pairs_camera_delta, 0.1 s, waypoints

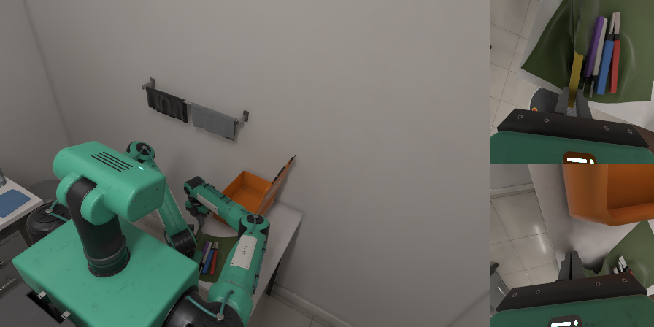R -201 272 1319, 5 84 54, 88 22 -43, 2. L -220 402 1126, -5 65 76, 96 24 -14, 15. Base. Camera 1063, 10 -79 -61

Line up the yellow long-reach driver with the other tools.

R: position x=+1 y=-2 z=+1 rotation rx=+0.6 ry=+0.0 rz=+0.0 grip=+1 | L: position x=-1 y=+2 z=-5 rotation rx=-0.2 ry=+0.5 rz=+0.4 grip=-5 | base forward=+0 left=+0 turn_left=+0.0
